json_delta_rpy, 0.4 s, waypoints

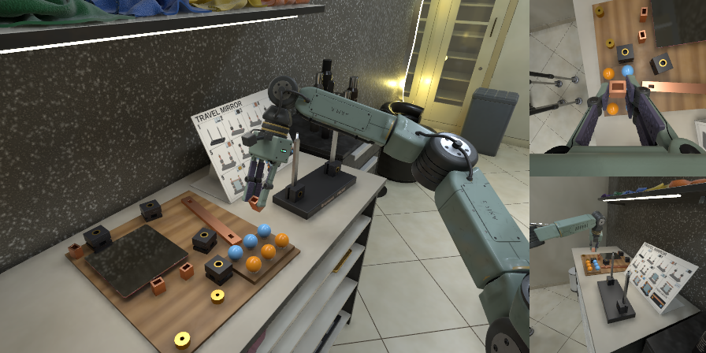R 780 -88 189, -2 45 -89, 98 -17 -11, 25. Base. Camera 377 434 625, 51 -70 -50, -80 -59 1

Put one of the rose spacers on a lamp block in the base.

{"arm": {"position": {"x": 11.2, "y": -78.8, "z": 38.5}, "rotation": {"roll": -1.9, "pitch": -5.4, "yaw": -25.0}, "grip": 0.11}, "base": {"forward": 0.0, "left": -0.2, "turn_left": 0.0}}
